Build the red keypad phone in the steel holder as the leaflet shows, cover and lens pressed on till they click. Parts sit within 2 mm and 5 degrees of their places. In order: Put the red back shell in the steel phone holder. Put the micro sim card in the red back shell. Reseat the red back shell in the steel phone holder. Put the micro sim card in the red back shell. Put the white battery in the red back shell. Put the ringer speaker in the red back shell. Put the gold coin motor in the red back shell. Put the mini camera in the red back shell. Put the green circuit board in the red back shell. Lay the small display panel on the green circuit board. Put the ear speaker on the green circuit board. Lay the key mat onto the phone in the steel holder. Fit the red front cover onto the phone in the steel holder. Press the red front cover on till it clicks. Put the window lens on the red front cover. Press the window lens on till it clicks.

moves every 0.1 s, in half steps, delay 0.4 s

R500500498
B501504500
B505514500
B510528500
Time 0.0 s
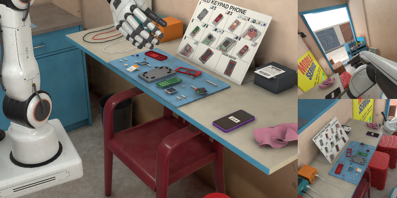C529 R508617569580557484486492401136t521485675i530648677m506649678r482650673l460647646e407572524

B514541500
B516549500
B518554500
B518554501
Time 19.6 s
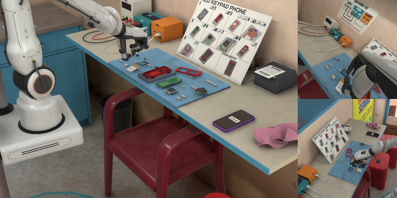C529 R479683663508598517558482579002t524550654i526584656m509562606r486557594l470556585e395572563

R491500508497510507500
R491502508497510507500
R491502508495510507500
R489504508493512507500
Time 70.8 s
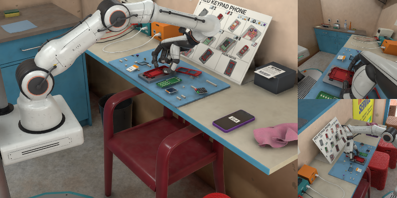C529 R510693645459587473444499583025t524536654i524600657m509564589r486561579l469559572e467614597

Rt500499500i500501500
Rt500498500i500502500
Rt499497500i499503502
Rt499497501i499501501m500499505r500499502l500499502
Rm500497510r500497509l501497507
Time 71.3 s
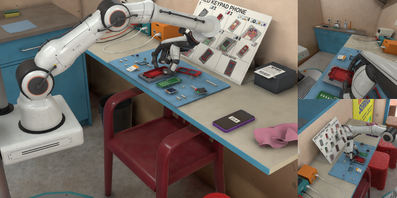C529 R510693645459587473444499583025t524535655i524600657m509564589r486561579l469559572e467614597

R500490498i500499499m500498512r500499507l501498505
R500482498t501504499i501497498m499500512r500498511l501498509
R498468498t500502499i499501503m500501507
R498462498t501504499i500499503m500501501r500499503l501499503
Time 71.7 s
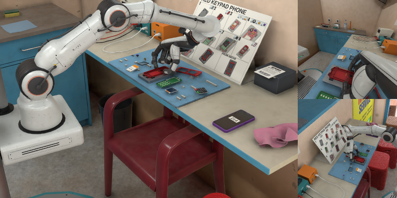C529 R510693645459587473444499583029t523532655i523602658m509562594r486559583l469558575e467614597

R498472498t500501500i500497499m500500501r500500501l501500501
R500490498t500503499i500498497m499500500
Rt500504499i500498498m500500496r500500497l500501498
Rt500500501i500499499m500500501r500500501l500500501
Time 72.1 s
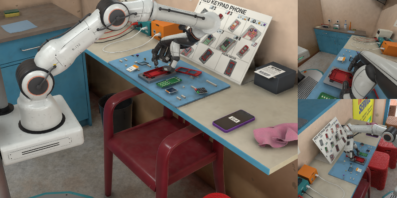C529 R510687645459587473444499583026t523534655i523602660m509562605r486557593l470556584e466612596

R498498498t500501501i500497500m500500502r500500501
R498494502495510497500t501506501i501492500
R501490506491520494500t501511500i502488500
R504490507488526492500i502489500
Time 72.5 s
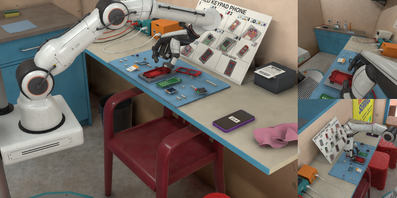C529 R510686645459587473444499583021t524538654i524598657m509562603r486557592l470556583e466612596

R504494507488530490500t500506500i500494500
R504496507487532488500t500494499i500499499
R504496507487534486500t500497498i500496498m500500497r500500497l500500498
R504496507487532486500t500500499i500498500m500500501r500499500l501500500
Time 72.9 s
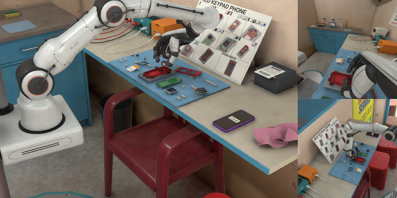C529 R510685646459587472455507589006t525547655i526587657m509562605r486557594l470556585e464608595

R504496509487532486500t500506501m500500501r500500501
R504498509487532486500t500503500i500499499m500500501r500500501l501500500
R504498507489532486500t500502501i500499500m500500501r500500501l500500501
R504496507489532486500t500500499i500498500m500501500r499500500l499500500
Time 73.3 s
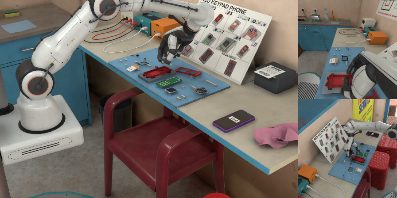C529 R511684648459587473479520596006t525545654i526584656m509562604r486557592l470556584e458600593

R504496507489532486500t500502499i500497499m500500497r500501497l500500498
R504498507489532486500t500501500i500501500m500501500r500501500l501500500
R504498507489532486500i500501500r500500501l501500501
R504498507487532486500m500500502
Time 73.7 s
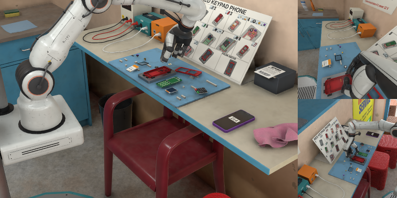C529 R513684651460588473505531595002t525549654i525584657m509561605r486557594l470555585e451594591

R502496508487532486500
R502496508489532486500
R504498507491532485500
R504498507489532486500
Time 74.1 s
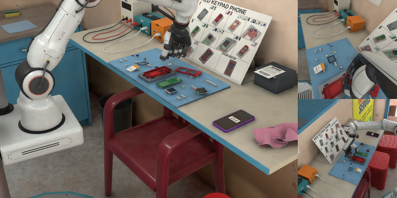C529 R514684653462589475531538587002t525550654i526584656m509562605r486557594l470555585e445589591

R502496508489530486500
R502498508489532486500
R502498508491532485500
R502498508491532485500
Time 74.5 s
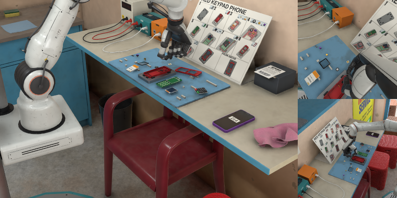C529 R515684655464590477555541573002t525550654i526584656m509562605r486557594l470556585e439585590

R502496508489532486500
R502498508489532486500
R503498506491530487500
R500498502494518491500
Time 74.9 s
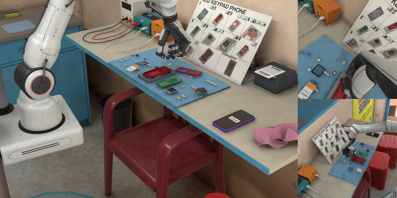C529 R516684657468592479576539553002t525550654i526584656m509562605r486557594l470556585e434583591

hold
hold
hold
R502498502497512494500
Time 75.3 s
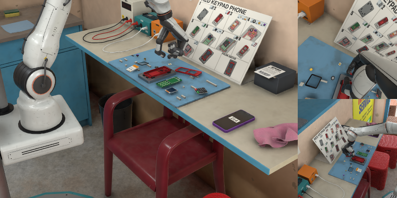C529 R517684659471594480588534533002t525550654i526584656m509562605r486557594l470556585e431583593

R503498506496528489500
R502500508493534487500
R502500508494534489500
R502498508493534487500
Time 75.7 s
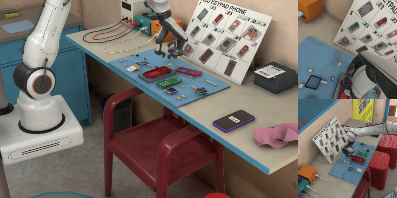C529 R517684659473594480590533530002t525550654i526584656m509562605r486557594l470556585e431583593

R502496508493534487500
R502498508493534487500
R503500506495534487500
R501500506496532489500
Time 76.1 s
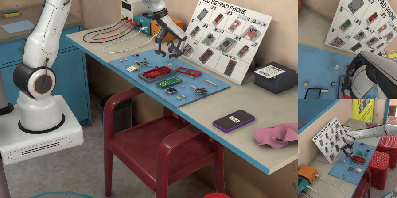C529 R518684661477596483597524504002t525550654i526584656m509562605r486557594l470556585e430584597

R501498506496532489500
R502500508496534489500
R501500506498534488500
R503500506498534488500
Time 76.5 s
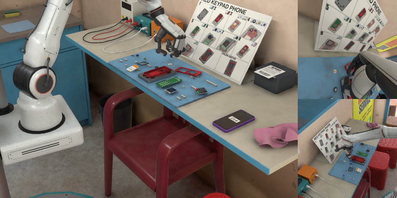C529 R519684663482597485596515478002t525550654i526584656m509562605r486557594l470556585e431586602

R504498507498534488500
R501498506500534488500
R501500506500532490500
R501500506500534490500
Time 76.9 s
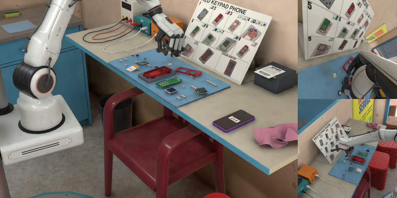C529 R520684666488599488588505453002t525550654i526584656m509562605r486557594l470556585e433590607

R503500506502534489500
R503500506504534489500
R501502506504534489500
R501502506504534489500
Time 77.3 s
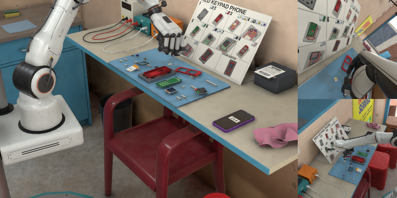C529 R521684668495599491573498431002t525550654i526584656m509562605r486557594l470556585e435595613

R501506506504532491500
R503512504504532491500
R503520504504530491500
R500528502503518495500
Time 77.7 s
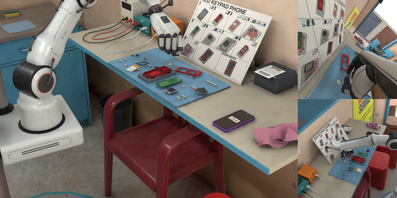C529 R522685670502600495551495414002t525550654i526584656m509562605r486557594l470556585e438601618

R500530498
R499518496502500500500
hold
hold
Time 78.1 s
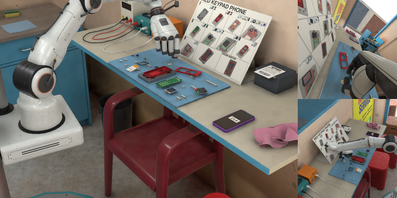C529 R523689671508600497532495405002t525550654i526584656m509562605r486557594l470556585e441607622

hold
R496510499500498500500
R491520498500496500500
R493522497500496500500
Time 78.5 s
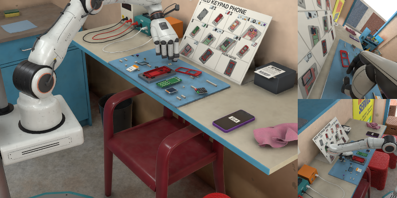C529 R523692671508600498532496405002t525550654i526584656m509562605r486557594l470556585e441607622

R498516498
R500512498
R500508498t500503500i500497500
R499504496t499505500i500495500
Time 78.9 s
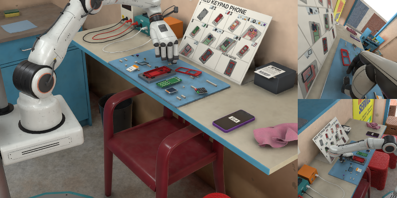C529 R522695671508600498534495406002t525550654i526584656m509562605r486557594l470556585e441607622

hold
R499502496t500503501i501495500
Rt500502501i500495500
Rt500503500i500495500
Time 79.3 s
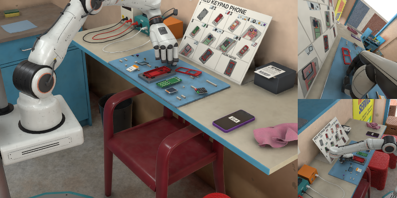C529 R522698671508600498534495406000t524553654i526582657m509561605r486557594l470556585e441607623

Rt500503500i500496500
Rt500503500
R500500498t500499500i500499499l500500499
R500498498t501500500i500498499m500500498r500500498l500500498
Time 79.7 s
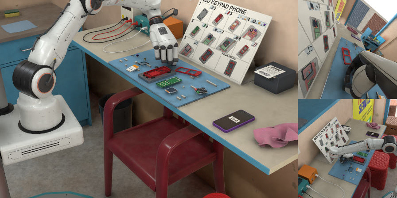C529 R522697671508600498534496406000t524556654i526577657m509561605r486557594l470556585e441607622

R500494498r500500497l500500497
R498486498m500500497
R498480498t500501500
R499484496r500501499
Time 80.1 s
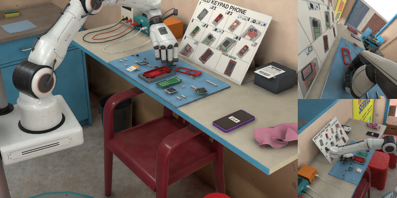C529 R522697671508600498534496406000t524557654i526576657m509561604r486557593l470556584e441607622

Ri501499500m499500499
hold
hold
hold
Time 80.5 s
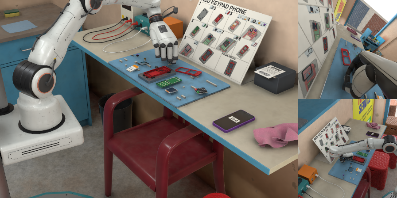C529 R522695671508600498534496406000t525557655i526575657m509562602r486557591l469556582e441606622

Rt500499499i500501499m500500501r500500501
Rt500495500i500505500m501500503r500499502l501500502
Rt500493500i499508500r500500503
Ri499507500m500500503r500500503l500500502
Ri498504500l500500501
hold
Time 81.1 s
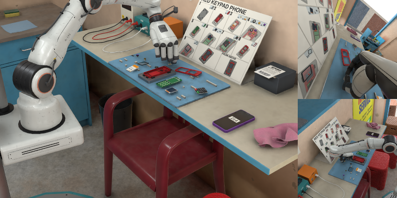C529 R522695671508600498534495406000t525556654i527576657m508562602r486558591l469556582e441606622

hold
R498496498
R498484498
R496472499
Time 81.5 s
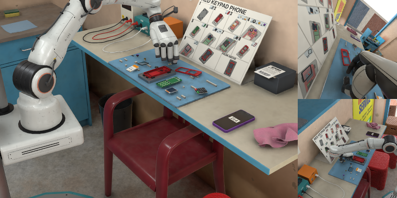C529 R522695671508600498534495406001t525550654i526584657m509561605r486557594l470555584e441606622

R496478499
hold
hold
hold
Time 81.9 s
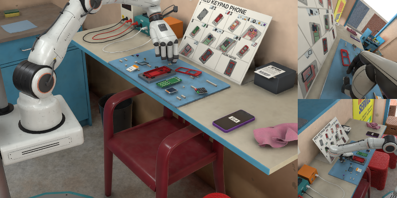C529 R522692671508600498534496406002t525549654i525584657m509561605r486557594l470555584e440605622

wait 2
R498510500500498500500
R499522504500496500500i501500500
R498526502500496500500m499500500
R500520498
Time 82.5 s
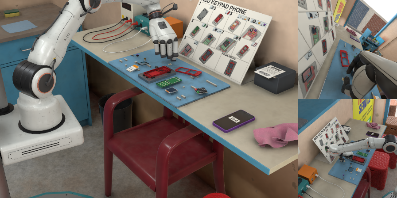C529 R522691671508600498534496406002t525549654i525584657m509561605r486557594l470555584e440605621

R499514496i499500500m500501500
R499508496t500503500i499497500m501500500
R500504498t500505500i500495500
R500502498
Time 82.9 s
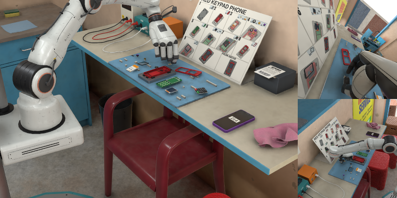C529 R522696672508600498536495407002t524549654i526584657m508561605r486557594l470555584e441607623

Rt500504500i501495500
Rt500499500i500499500
Ri500499499m500500499r500500498l501500499
Rm500500498r500500497l501500498
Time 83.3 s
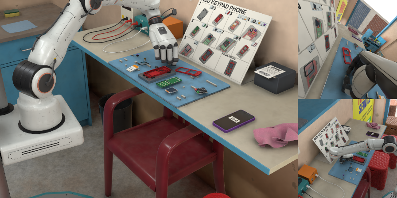C529 R522698672508600498536495407000t525553654i526581657m509561605r486557594l470555584e441607623

Rt500501500i500498500m500500497
R500498498i500498500r500500498l500501498
R500496498
R498494498
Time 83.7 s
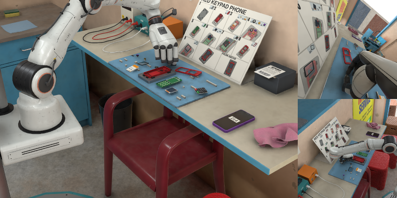C529 R522698672508600498536495407000t524553654i526581656m509561604r486557593l470555584e441607623

R498486498
R499478496m500500499
R499484496
hold
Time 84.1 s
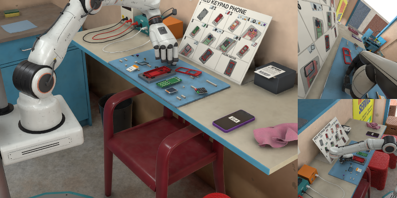C529 R522697672508600498536495407000t524553655i526580657m509561602r486557590l470556582e441607623

hold
hold
R500478498
R499458496500502500500
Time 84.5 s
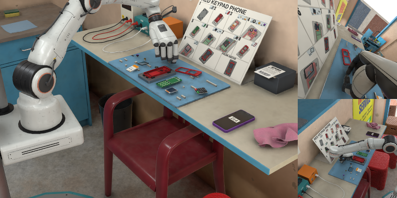C529 R522694672508600498536495407000t524552655i526580657m509562601r486557590l470556581e440606622

R491448487500512500500
R485454476500524500500
R482470471502530502500
R479488467500534502500
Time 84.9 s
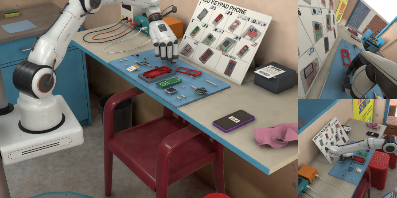C529 R522692672508600498536495407000t524552655i526580657m509562601r486557590l470556581e440605622

R477498466498536502500
R477500466498536502500
R477500468500534502500
R477500466500536502500
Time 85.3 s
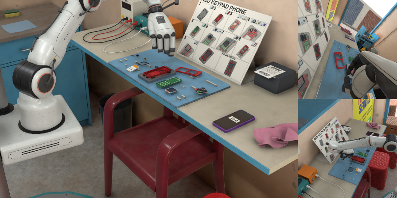C529 R519684668507600498519497402000t524552655i526580657m509562601r486557590l470556581e440604620

R477498466498536502500
R479500465498534502500
R477500468498534502500
R477500466500536502500
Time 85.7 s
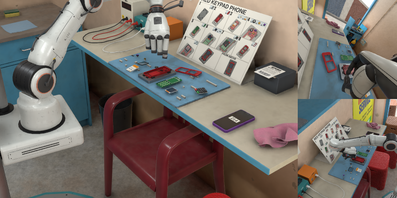C529 R514684661506600497492497400000t524552655i526580657m509562601r486557590l470556581e442603618

R477498466500536500500
R477498466498536500500
R477498466498534502500
R479500467500534502500
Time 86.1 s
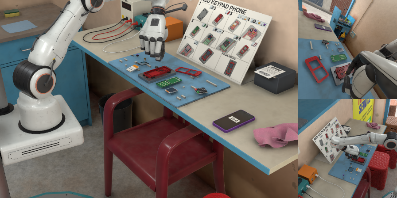C529 R509684654505600495466497406000t524552655i526580657m509562601r486557590l470556581e444602615

R479498467500534502500
R477500468498534502500
R477500468498534500500
R477504468500534500500
